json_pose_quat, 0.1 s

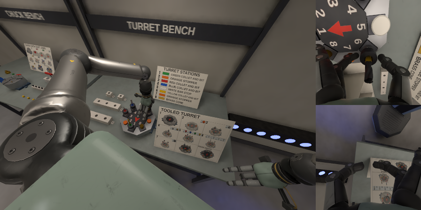R 372 -263 203, -3 5 -100, -51 86 6, 18, tips 0 -19 129, 23 102 129, 0 18 131, -23 102 129. L 491 364 125, 1 0 -100, 100 7 1, 46, tips 0 33 145, 23 -101 131, 0 -31 146, -23 -102 129. Base. Head 32 50. Camera 120 42 754, 54 34 -77, 54 -84 0
{"right": {"position": [0.372, -0.263, 0.203], "rotation": [0.007, 0.265, -0.964, -0.030], "gripper": 0.018, "thumb": [0.000, -0.019, 0.129], "index": [0.023, 0.102, 0.129], "middle": [0.000, 0.018, 0.131], "ring": [-0.023, 0.102, 0.129]}, "left": {"position": [0.491, 0.364, 0.125], "rotation": [0.003, 0.681, 0.733, 0.006], "gripper": 0.046, "thumb": [0.000, 0.033, 0.145], "index": [0.023, -0.101, 0.131], "middle": [0.000, -0.031, 0.146], "ring": [-0.023, -0.102, 0.129]}, "base": [0.000, 0.000, 0.000], "head": [0.566, 0.872]}

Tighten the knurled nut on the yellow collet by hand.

{"right": {"position": [0.372, -0.263, 0.202], "middle": [0.000, 0.017, 0.131], "ring": [-0.023, 0.103, 0.129]}, "left": {"position": [0.491, 0.363, 0.125], "rotation": [0.004, 0.490, 0.872, 0.005], "thumb": [0.000, 0.032, 0.145], "index": [0.023, -0.103, 0.129], "ring": [-0.023, -0.102, 0.130]}}
